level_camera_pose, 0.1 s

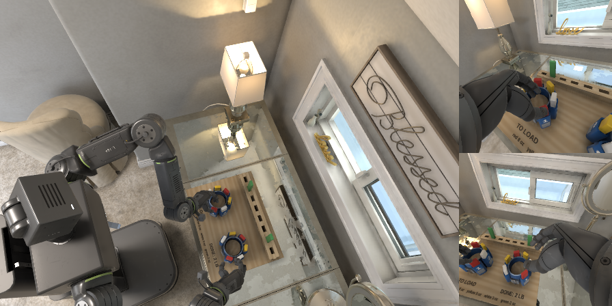R 66 995 63, -10 82 57, 99 -1 17, 30, tips 13 18 105, 20 61 106, 5 61 105, -8 34 56, -18 33 50. L 9 1126 289, 48 86 -16, -32 0 -95, 30, tips 13 -17 105, 20 -59 106, 5 -60 105, -8 -35 49, -18 -34 45. Base. Camera 2045, 6 91 42, 100 -6 0
R516749266490582557599499517030t500500500i500500500m500500500r500500500l500500500 L502782322548586484468500405030t500500500i500500500m500500500r500500500l500500500 B500500500

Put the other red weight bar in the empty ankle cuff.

R516749266491582557599499517030m500501500 L499772328546585473450499413051t499509500i500489500m500489500r500500503l500501503
